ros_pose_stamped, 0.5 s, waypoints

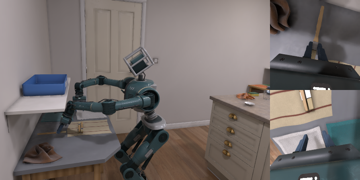R 509 -196 853, 2 10 -99, 100 -4 1, 50. L 666 96 811, 47 -3 -88, -5 -100 0, 19. Base. Camera 565 1397 1426, -32 -92 -24, -95 32 4
right_pose: {position: {x: 0.5090, y: -0.1959, z: 0.8527}, orientation: {x: -0.721, y: -0.691, z: -0.041, w: 0.031}}
right_gripper: {position: 0.0498}
left_pose: {position: {x: 0.6657, y: 0.0959, z: 0.8113}, orientation: {x: 0.970, y: -0.026, z: 0.242, w: 0.007}}
left_gripper: {position: 0.0187}
base: {forward: 0.0000, left: 0.0000, turn_left: 0.000}

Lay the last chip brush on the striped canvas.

right_pose: {position: {x: 0.5090, y: -0.1959, z: 0.8532}, orientation: {x: -0.721, y: -0.691, z: -0.041, w: 0.030}}
left_pose: {position: {x: 0.5836, y: 0.0677, z: 0.8224}, orientation: {x: 0.921, y: -0.307, z: 0.230, w: 0.075}}
left_gripper: {position: 0.0143}
base: {forward: 0.0000, left: 0.0001, turn_left: 0.000}
